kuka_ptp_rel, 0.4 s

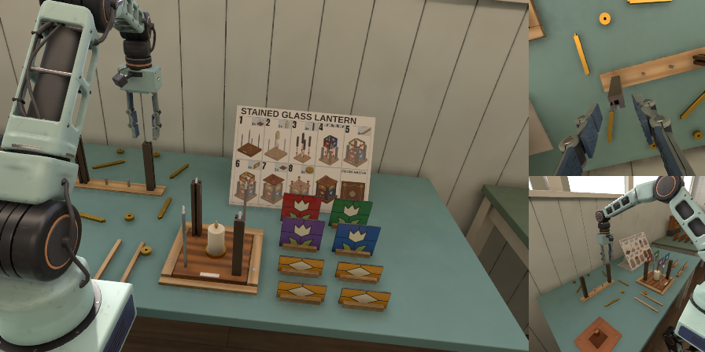R joints 2 37 11 75 -7 69 9, 610 51 207, 1 0 -100, -1 100 0, 46. Torso joints 358. Base. Camera -325 -319 657, 86 2 -51, 7 -99 8

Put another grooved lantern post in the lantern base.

PTP_REL {A1 -0.14, A2 1.84, A3 -0.43, A4 2.83, A5 -0.25, A6 -4.71, A7 0.46}
